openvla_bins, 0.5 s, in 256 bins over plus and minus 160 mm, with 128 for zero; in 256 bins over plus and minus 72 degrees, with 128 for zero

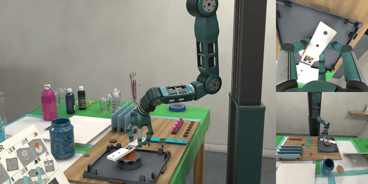R 11 230 1672, -1 96 28, 83 16 -54, 39, tips 0 -44 153, 17 10 150, -17 10 149. Base. Camera 753, -3 -97 -25

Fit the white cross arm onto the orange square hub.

128 136 130 128 128 128 42 128 128 128 128 128 128 128 127 128 128 128 128
